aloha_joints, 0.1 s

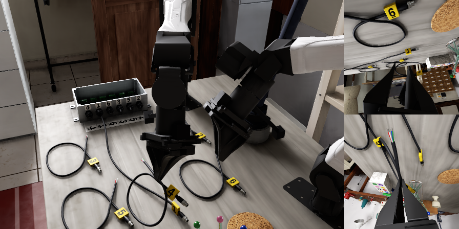R joints 54 36 62 52 89 -33, 386 104 113, 29 41 -86, -96 12 -27, 4. L joints 66 -22 130 47 124 27, 229 120 110, 66 -9 -75, 42 87 26, 26. Camera 649 547 603, -46 -69 -55, -84 55 1
[1.144, -0.386, 2.271, 0.813, 2.168, 0.464, 0.35, 0.934, 0.634, 1.077, 0.903, 1.561, -0.576, 0.05]

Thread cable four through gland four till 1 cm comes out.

[1.144, -0.386, 2.271, 0.813, 2.168, 0.464, 0.35, 0.893, 0.530, 1.248, 0.860, 1.591, -0.614, 0.00]
